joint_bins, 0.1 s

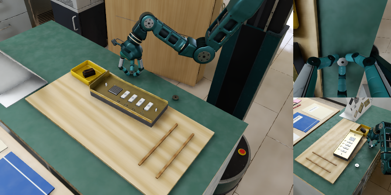R joints 57 18 105 20 -88 154, 350 -347 868, 0 0 -100, -91 42 0, 20, tips 0 -17 152, 16 9 152, -17 10 152. Torso joints 666. Base. Camera 1028 234 1591, -58 -42 -70, -62 78 4

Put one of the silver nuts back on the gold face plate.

128 131 132 128 122 130 9 128 128 128 128 128 128 128 128 128 128 128 128 128
